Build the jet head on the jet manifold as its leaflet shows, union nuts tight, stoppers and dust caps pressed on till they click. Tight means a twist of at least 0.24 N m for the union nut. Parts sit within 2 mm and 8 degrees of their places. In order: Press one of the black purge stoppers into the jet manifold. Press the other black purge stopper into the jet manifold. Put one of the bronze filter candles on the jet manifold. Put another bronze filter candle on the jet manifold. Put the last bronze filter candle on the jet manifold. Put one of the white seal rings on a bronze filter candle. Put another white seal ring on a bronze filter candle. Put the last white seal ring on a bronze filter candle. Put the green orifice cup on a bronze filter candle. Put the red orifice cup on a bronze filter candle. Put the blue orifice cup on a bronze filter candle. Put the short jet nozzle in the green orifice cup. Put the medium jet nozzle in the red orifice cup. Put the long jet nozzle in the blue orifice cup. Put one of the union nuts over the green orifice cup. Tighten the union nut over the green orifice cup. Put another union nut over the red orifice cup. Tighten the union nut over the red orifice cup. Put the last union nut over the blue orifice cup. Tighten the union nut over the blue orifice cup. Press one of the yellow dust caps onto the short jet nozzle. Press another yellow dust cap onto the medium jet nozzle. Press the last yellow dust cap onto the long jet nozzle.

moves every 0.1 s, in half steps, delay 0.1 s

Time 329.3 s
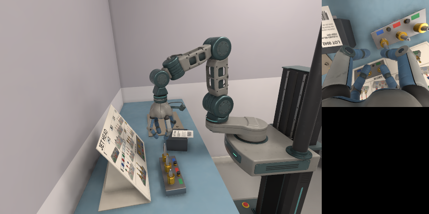C521 R495602436499600500413499450042t500470657i530500658m500530658r469500657e561513457

R476494610500488500500
R479498610500488500500
R477500609500488500500
R477500609501488502500
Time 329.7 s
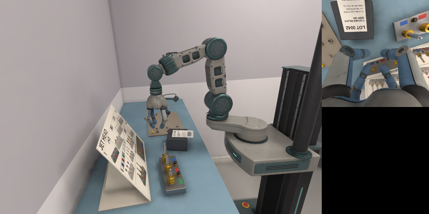C521 R491601459500600499418500443042t500470657i530500658m500530658r469500657e559513465

R476500610501488502500
R476500610501490502500
R477500609502490499500
R477500609502488499500
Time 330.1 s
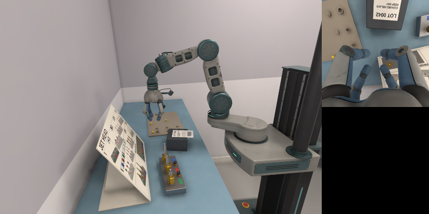C521 R485601483500600499423499436042t500470657i530500658m500530658r469500657e554515473

R477502609501488502500
R477506609501490502500
R477510609501490502500
R476516607501488502500
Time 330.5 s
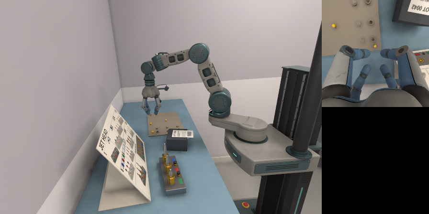C521 R481601506500600499429500429042t500470657i530500658m500530658r469500657e547519483

R478524603501488502500
R480534596501490502500
R483546572501492502500
R488550550
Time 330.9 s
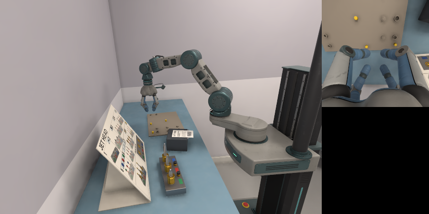C521 R476606528501600499435500424042t500470657i530500658m500530658r469500657e538528495

R492542525
R498532510501500502500
R498516501
hold
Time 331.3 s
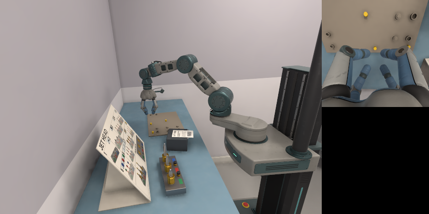C521 R474615535500600499437500422042t500470657i530500658m500530658r469500657e535533500

R499500498
hold
hold
Rt500505500i494500500m500495500r505500500
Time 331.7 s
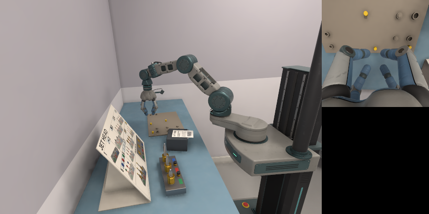C521 R474616535500600499437500422042t500470657i530500658m500530658r469500657e535533500

hold
Rt500505500i494500500m500495500r505500500
Rt500505500i495500500m500495500r505500500
Rt500502500i499500500m500498500r502500500
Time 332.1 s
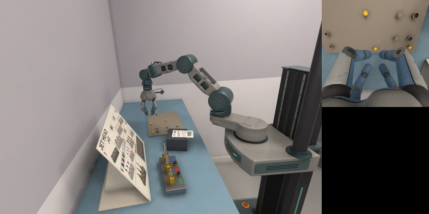C521 R474616535500600500437500422032t500475657i525500658m500526658r474500657e535533500

Rt500504498i493500497m500493497r506500497
Rt500502500i498500500m500498500r503500500
Rt500504498i492500497m500493497r507500497
Rt500508497i487500494m500488495r512500495
Rt500499501i501500501m500502501r498500501
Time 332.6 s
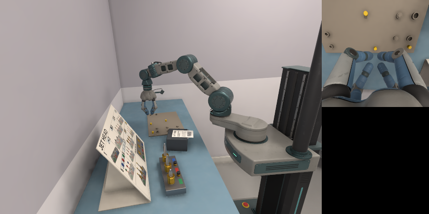C521 R474616535500600500437500422022t500479657i520500657m500521656r479500656e535533500

Ri506500502m500504502r496500502
Rr493500504
Rm500503502
hold
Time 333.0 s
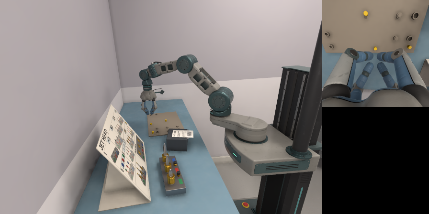C521 R474616535500600500437500422022t500479657i520500657m500520657r480500656e535533500

hold
R500522500
R502548499
R502566499
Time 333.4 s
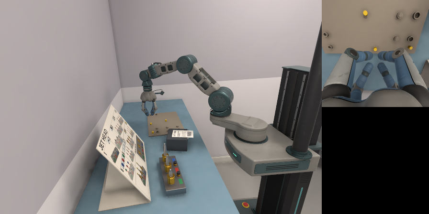C521 R474619535500600499437500422024t500478658i522500657m500521658r478500658e534534500

R500568500
R500560500
R502546499
R502532499
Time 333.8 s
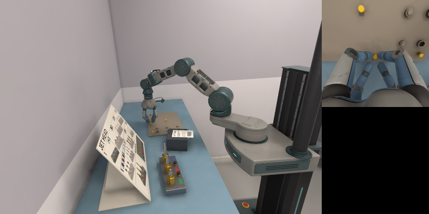C521 R474632535500600499437500422024t500478658i522500657m500521658r478500658e532538502

R500522500
hold
hold
hold
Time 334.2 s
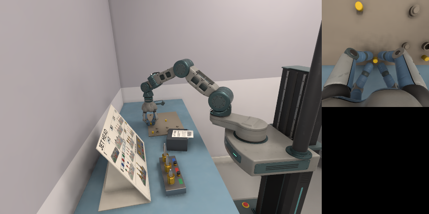C521 R474636535500600500437500422024t500478658i522500657m500521658r478500658e530539503

Rt500505500i496500500m500494500r505500500
hold
Rt500505500i496500500r505500500
Rt500506500i496500500m500494500r505500500
Rt500505500i496500500m500494500r505500500
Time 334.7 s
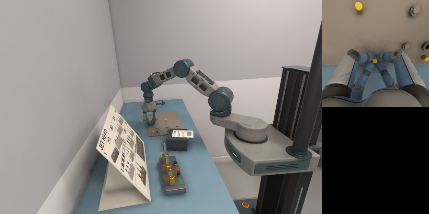C521 R474636535500600500437500422013t500484658i518500657m500516658r483500658e531539503

Rt500506500i496500500m500494500r505500500
Rt500500499i495500500m500499499r506500499
Ri495500500r501500499
Rt500506497i495500498m500491496r506500497
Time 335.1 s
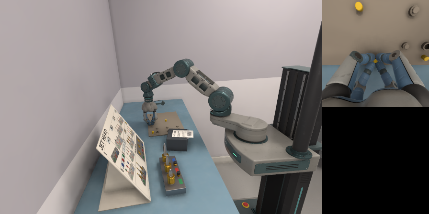C521 R474636535500600500437500422009t500486658i515500658m500514659r487500658e531539503

R500502500t500511496i490500494m500485493r512500494
Rt500513494i486500491m500481490r517500490
hold
R500492500r516500491
R500472500
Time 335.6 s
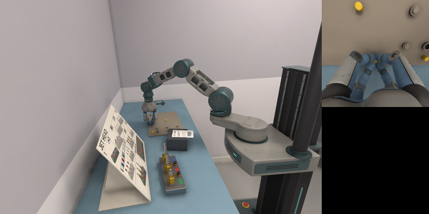C521 R474636535500600499437500422006t500488658i513500657m500513658r488500657e531539503

R502446496
R502420490
R505406475e531462478
R508402457
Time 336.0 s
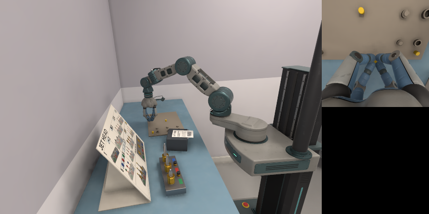C521 R475626534500600500437500422006t500488658i513500657m500513658r488500657e533535500

R511412436
R512426416
R516446402
R520462394500498500500
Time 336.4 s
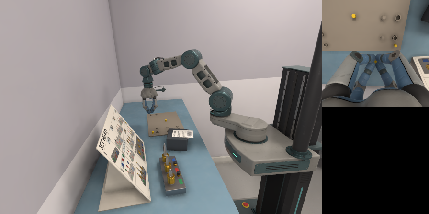C521 R477607521499600500437500422006t500488658i513500657m500513658r488500657e541525492

R518476389
R517486385
R519496387
R519498387
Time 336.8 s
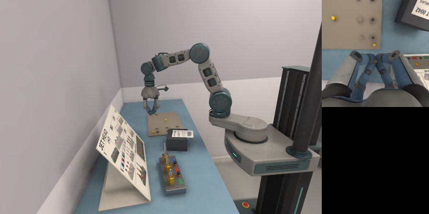C521 R481601498499600501438500422006t500488658i513500657m500513658r488500657e549518480

R519500387
R519500387
R519500387499498498500
R519500387
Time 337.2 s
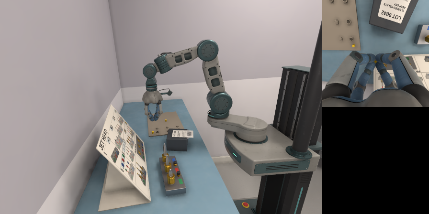C521 R485601474499600501438500422006t500488658i513500657m500513658r488500657e555515470

R519500387
R520500388
R520500388e501500470
R519500387
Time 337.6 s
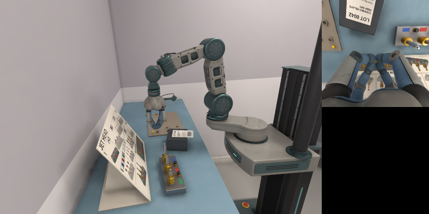C521 R489601450499600500438500421006t500488658i513500657m500513658r488500657e557514462

R518500389
R519500387
R519502387499498498500
R520504388
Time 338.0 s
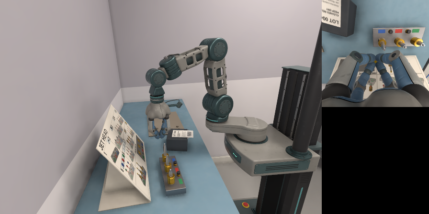C521 R493601426499600500438500421006t500488658i513500657m500513658r488500657e556514454

R518508389
R517512391
R516516408
R512520434t500510495i486501492m499482490r515501491
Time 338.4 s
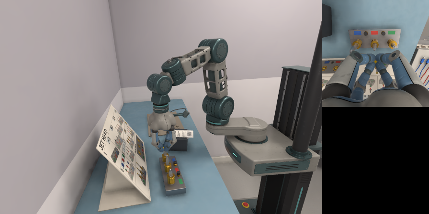C521 R497603403500600500439500421006t500488658i513500657m500513658r488500657e553514442

R508522457
R504524468
R503522476
R502514487
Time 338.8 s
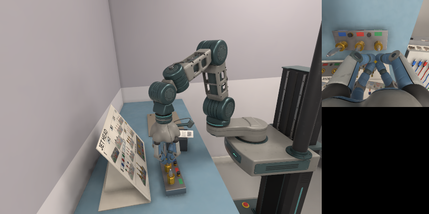C521 R499607391500600500439500421006t500488658i513500657m500513658r487500657e550516435

R502508496
hold
Ri486501492m499482490r516501492
hold
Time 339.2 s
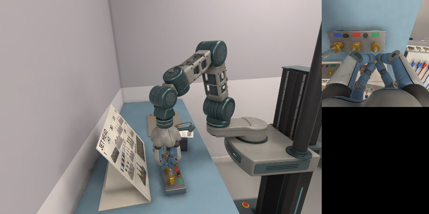C521 R500610390500600500439500421006t500488658i513500657m500513658r487500657e549516434

Ri486501492m499482490r516501492
Ri486501492m499482490r516501491
hold
R501502502i486501492m499482490r516501491
R511508504i486501492m499482490r516501491
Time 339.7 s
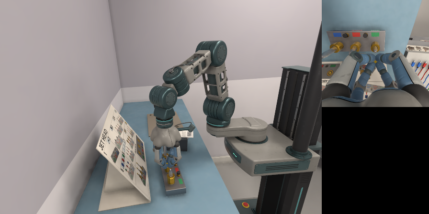C521 R500610390500600500439500421006t500488658i513500657m500513658r487500658e549516434

R521512503i486501492m499482490r516501491
R517514501i486501492m499482490r516501491
R506514500i486501492m499482490r516501491
R500510500i486501492m499482490r516501491
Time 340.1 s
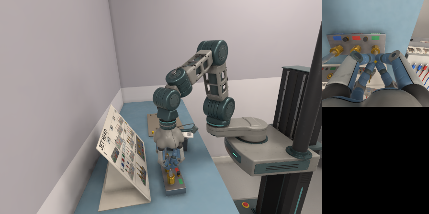C521 R502612390500600500439500421006t500488658i513500657m500513658r487500658e551516434

Ri486501492m499482490r516501491
Ri486501492m499482490r516502491
Ri486502492m499482490r516502491
Ri486502492m499482490r516502491
Ri486502492m499482490r516502491
R501502502i486502492m499482490r516502491
R501506502i486502492m498482490r516502491
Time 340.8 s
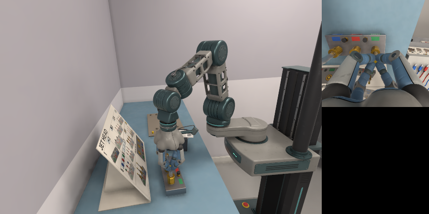C521 R502613390500600500439500421006t500488658i513500657m500513658r487500658e550516434

R500508500i486502492m498482490r516502491
R500506500i486502492m498482490r516502491
R500506500i486502492m498482490r516502491
R500504500i486502492m498482490r516502491
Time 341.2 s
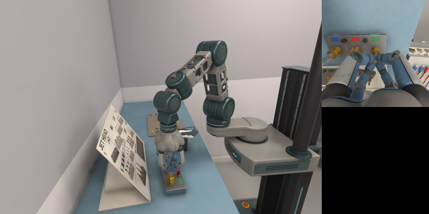C521 R503615390500600500439500421006t500488658i513500657m500513658r487500658e550516434

Ri486502492m498482490r516502491
Ri486502492m498482490r516502491
R500500500i486502492m498482490r516502491
Ri486502492m498482490r516502491
Ri486502492m498482490r516502491
R500502500i486502492m498482490r517502490
R500506500i486502492m498482490r517502490
R500510500i486502492m498482490r516502491
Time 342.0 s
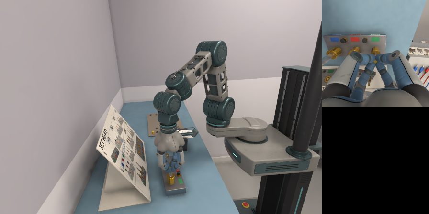C521 R503615390500600500439500421006t500488658i513500657m500513658r487500658e549516433

R500514500i486502492m498482490r516502491
R500518500t500509496i486502492m498482490r516502491
R500520500i486502492m498482490r516502491
Rt500512494
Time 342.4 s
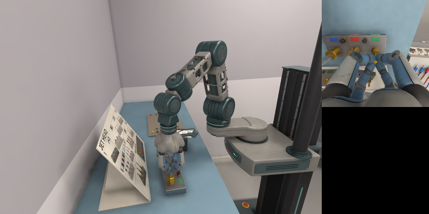C521 R502616390500600500439499421006t500488658i513500656m500513658r488500657e549516433

R501518502
hold
hold
R500516500
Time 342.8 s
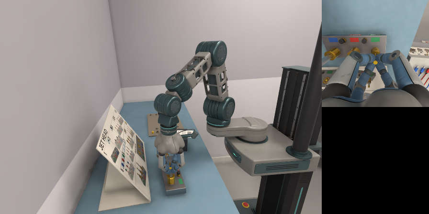C521 R502617390499600499439499421006t500488658i513500656m500512658r488500657e549516433

R500518500
R500520500
hold
R500518500
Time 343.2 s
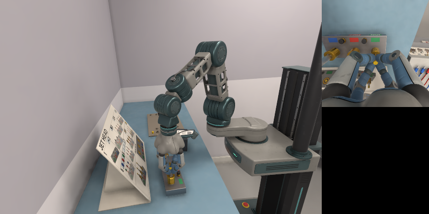C521 R502618390499600499439499421005t500488658i513500656m500512658r488500657e549517433

hold
hold
R501508502t500509496i490500495m500487494r511500494
R501502502t500503498i497500498m500495498r504500498
Rt500499500i501500500m500501500r499500500
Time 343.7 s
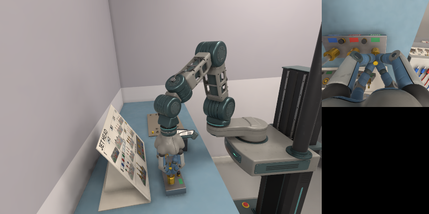C521 R502618390500600500439499421006t500488658i513500656m500512658r488500657e549517433

Rt500497500i503500500m500503500r497500500
Rt500495500i505500500m500505499r495500500
Rt500491500i510500501m500509499r491500500
R500500500t500493500i507500501r493500500
